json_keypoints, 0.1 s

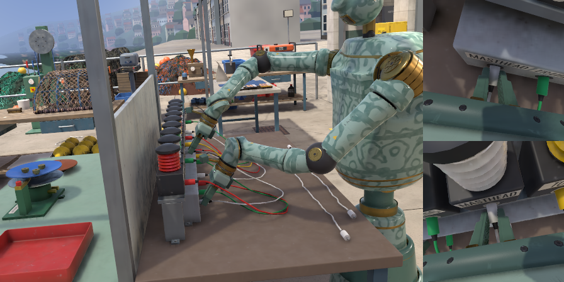R 645 -226 163, 56 0 -83, 0 -100 0, 16. L 610 24 52, 57 -1 -82, 0 -100 1, 16. Base. Camera 619 1315 593, -4 -97 -25, -100 6 -7
{"right": {"points": [577.6, -226.0, 262.1, 644.8, -207.6, 162.7, 644.8, -243.4, 162.6]}, "left": {"points": [541.8, 24.9, 151.1, 610.0, 6.2, 52.5, 609.8, 42.2, 52.1]}, "base": [0.0, 0.0, 0.000]}

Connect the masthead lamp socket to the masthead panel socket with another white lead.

{"right": {"points": [573.1, -226.7, 259.3, 641.6, -216.0, 160.9, 641.7, -236.0, 160.8]}, "left": {"points": [538.4, 25.4, 149.7, 607.6, 14.4, 51.7, 607.5, 34.5, 51.5]}, "base": [0.5, 0.0, 0.000]}
